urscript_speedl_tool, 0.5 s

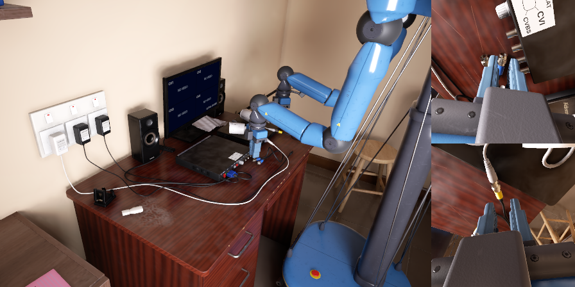R 338 620 1420, 3 100 0, -9 0 100, 22. L 185 665 1155, 0 100 0, -39 0 92, 16. Base. Camera 708, 2 48 88, 100 -3 0

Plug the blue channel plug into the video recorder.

speedl(in_tool([0.000, 0.000, 0.000, 0.00, 0.00, 0.00]), a=5) # right
rq_move(197) # right
speedl(in_tool([0.002, -0.002, 0.051, 0.02, -0.01, 0.00]), a=5) # left
rq_move(212) # left
set_base([0.000, 0.000, 0.000])
